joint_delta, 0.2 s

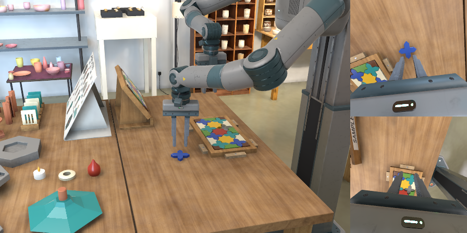R joints 60 43 -97 133 -125 85 2, 374 -170 147, 0 1 -100, -100 -1 0, 40. L joints 57 25 -87 86 60 -76 -39, 581 113 48, 0 -1 -100, 97 -22 1, 31. Torso joints 908. Base. Camera 893 1299 683, -22 -89 -40, -97 24 1

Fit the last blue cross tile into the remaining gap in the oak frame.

R516629492494515432384500 L498500499499498502500500 B500500500
